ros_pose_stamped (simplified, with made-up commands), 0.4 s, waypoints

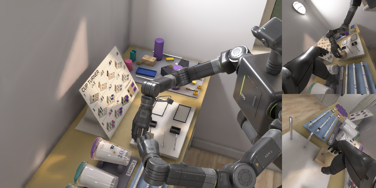R 522 -77 862, -1 0 -100, 51 86 -1, 67, tips 15 6 125, 21 87 126, 4 88 126, -13 88 122, -27 90 109. L 570 180 1024, -3 -45 -89, 11 89 -45, 96, tips 15 12 123, 21 -106 124, 4 -106 125, -13 -107 122, -28 -104 102. Base. Camera 846 1007 2029, -20 -75 -63, -97 22 6
right_pose: {position: {x: 0.5221, y: -0.0774, z: 0.8622}, orientation: {x: -0.265, y: -0.964, z: 0.003, w: 0.002}}
right_gripper: {position: 0.0665}
right_thumb: {thumb_x: 0.0155, thumb_y: 0.0061, thumb_z: 0.1248}
right_index: {index_x: 0.0214, index_y: 0.0874, index_z: 0.1259}
right_middle: {middle_x: 0.0040, middle_y: 0.0879, middle_z: 0.1258}
right_ring: {ring_x: -0.0127, ring_y: 0.0882, ring_z: 0.1217}
right_little: {little_x: -0.0274, little_y: 0.0902, little_z: 0.1089}
left_pose: {position: {x: 0.5700, y: 0.1797, z: 1.0241}, orientation: {x: -0.059, y: -0.971, z: 0.230, w: 0.002}}
left_gripper: {position: 0.0960}
left_thumb: {thumb_x: 0.0151, thumb_y: 0.0120, thumb_z: 0.1231}
left_index: {index_x: 0.0211, index_y: -0.1057, index_z: 0.1242}
left_middle: {middle_x: 0.0040, middle_y: -0.1062, middle_z: 0.1253}
left_ring: {ring_x: -0.0125, ring_y: -0.1069, ring_z: 0.1215}
left_little: {little_x: -0.0281, little_y: -0.1044, little_z: 0.1022}
base: {forward: 0.0000, left: 0.0000, turn_left: 0.000}

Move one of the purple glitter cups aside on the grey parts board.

right_pose: {position: {x: 0.5224, y: -0.0771, z: 1.0176}, orientation: {x: -0.265, y: -0.964, z: 0.003, w: 0.002}}
right_gripper: {position: 0.0663}
right_thumb: {thumb_x: 0.0156, thumb_y: 0.0054, thumb_z: 0.1247}
right_index: {index_x: 0.0215, index_y: 0.0872, index_z: 0.1259}
right_middle: {middle_x: 0.0040, middle_y: 0.0878, middle_z: 0.1258}
right_ring: {ring_x: -0.0126, ring_y: 0.0881, ring_z: 0.1217}
right_little: {little_x: -0.0280, little_y: 0.0903, little_z: 0.1094}
left_pose: {position: {x: 0.5701, y: 0.1798, z: 1.0242}, orientation: {x: -0.059, y: -0.972, z: 0.229, w: 0.002}}
base: {forward: 0.0001, left: 0.0000, turn_left: 0.000}
